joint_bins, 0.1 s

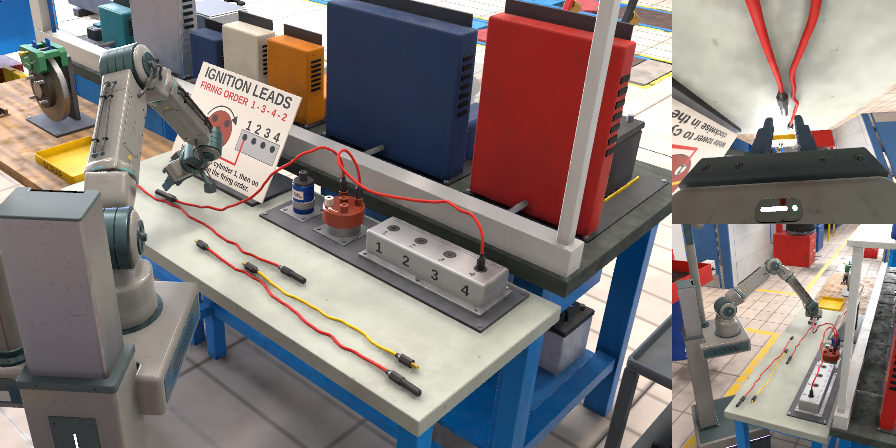R joints -8 51 -22 96 90 51 51, 690 58 57, 41 56 -72, -81 59 0, 29. Torso joints 533. Base. Camera -1117 -479 983, 87 5 -49, 6 -100 1

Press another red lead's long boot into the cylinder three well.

127 132 130 123 129 126 130 68 128 128 128 128
